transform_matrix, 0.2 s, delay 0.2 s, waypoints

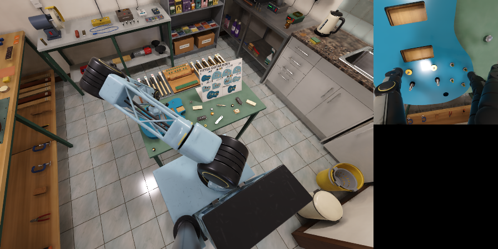R 667 72 90, -6 2 -100, -97 24 7, 152, tips 0 -92 176, 30 125 157, 0 90 178, -30 120 161. Camera -1 172 1118, 43 -23 -87, -48 -88 0
matrix: -0.238 -0.969 -0.065 0.667 -0.971 0.237 0.020 0.072 -0.004 0.068 -0.998 0.090; gripper: 0.152; thumb: 0.000 -0.092 0.176; index: 0.030 0.125 0.157; middle: 0.000 0.090 0.178; ring: -0.030 0.120 0.161

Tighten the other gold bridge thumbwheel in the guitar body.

matrix: -0.191 -0.979 -0.073 0.667 -0.982 0.190 0.020 0.073 -0.006 0.076 -0.997 0.097; thumb: 0.000 -0.087 0.176; index: 0.030 0.124 0.158; middle: 0.000 0.085 0.178; ring: -0.030 0.125 0.157
